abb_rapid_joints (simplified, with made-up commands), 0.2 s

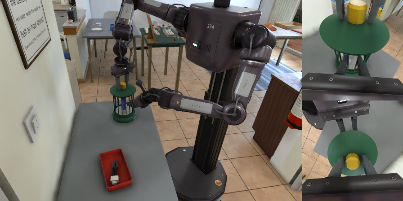R joints 115 48 -128 111 -67 9 -135, 446 -240 211, 0 0 -100, 97 25 0, 47. L joints 24 14 -58 92 -32 -26 -150, 428 -188 121, 25 -79 -56, -95 -31 0, 25. Torso joints 844. Base. Camera 864 635 746, -48 -68 -55, -83 56 3
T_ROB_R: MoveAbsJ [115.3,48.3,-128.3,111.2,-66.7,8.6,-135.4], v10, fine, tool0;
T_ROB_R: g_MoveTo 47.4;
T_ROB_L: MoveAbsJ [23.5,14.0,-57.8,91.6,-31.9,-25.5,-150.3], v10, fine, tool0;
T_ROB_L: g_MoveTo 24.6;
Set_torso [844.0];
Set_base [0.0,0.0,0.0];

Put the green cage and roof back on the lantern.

T_ROB_R: MoveAbsJ [117.1,47.5,-130.6,111.5,-65.1,9.5,-162.9], v50, fine, tool0;
T_ROB_R: g_MoveTo 22.4;
T_ROB_L: MoveAbsJ [23.5,13.8,-58.0,91.0,-31.9,-25.3,-150.5], v20, fine, tool0;
T_ROB_L: g_MoveTo 14.5;
